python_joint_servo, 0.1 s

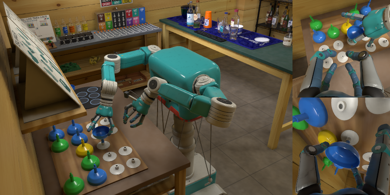R joints 103 12 -77 64 79 -67 -48, 561 123 98, 39 26 -88, -56 83 0, 80, tips 0 -47 124, 96 0 109, 0 46 123, -96 0 108. L joints 83 85 -56 135 -103 70 12, 456 236 185, 61 -21 -77, 28 -85 45, 36, tips 0 24 123, 25 0 123, 0 -25 123, -24 0 123. Torso joints 321. Base. Camera 803 1174 871, -37 -79 -49, -89 45 -5
right.servo_j([1.798, 0.211, -1.338, 1.115, 1.375, -1.167, -0.832])
right.gripper.move(0.080)
right.move_thumb(0.000, -0.047, 0.124)
right.move_index(0.096, 0.000, 0.109)
right.move_middle(0.000, 0.046, 0.123)
right.move_ring(-0.096, 0.000, 0.108)
left.servo_j([1.457, 1.477, -0.978, 2.356, -1.794, 1.216, 0.206])
left.gripper.move(0.036)
left.move_thumb(0.000, 0.024, 0.123)
left.move_index(0.025, 0.000, 0.123)
left.move_middle(0.000, -0.025, 0.123)
left.move_ring(-0.024, 0.000, 0.123)
torso.move(0.321)
base.move(0.000, 0.000, 0.000)

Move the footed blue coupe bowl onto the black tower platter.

right.servo_j([1.802, 0.212, -1.334, 1.114, 1.378, -1.172, -0.833])
right.gripper.move(0.064)
right.move_thumb(0.000, -0.043, 0.124)
right.move_index(0.092, 0.000, 0.112)
right.move_middle(0.000, 0.036, 0.122)
right.move_ring(-0.092, 0.000, 0.113)
left.move_index(0.024, 0.000, 0.123)
left.move_middle(0.000, -0.024, 0.123)
left.move_ring(-0.025, 0.000, 0.123)
